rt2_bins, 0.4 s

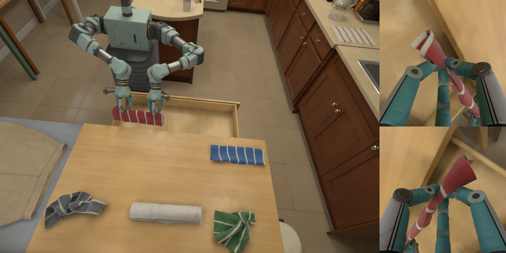R 625 83 913, 53 0 -85, -85 0 -53, 0, tips 0 -12 145, 5 3 143, -5 4 143. L 625 266 913, 53 0 -85, 85 -1 53, 0, tips 0 12 146, 3 -3 147, -7 -2 146. Base. Camera 1350 458 1848, -58 2 -82, -7 99 7

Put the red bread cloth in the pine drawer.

0 129 143 110 128 128 128 224 128 128 128 128 128 128 128 128 128 130 144 110 128 128 128 203 128 128 128 128 128 128 128 128 128 128 128 128
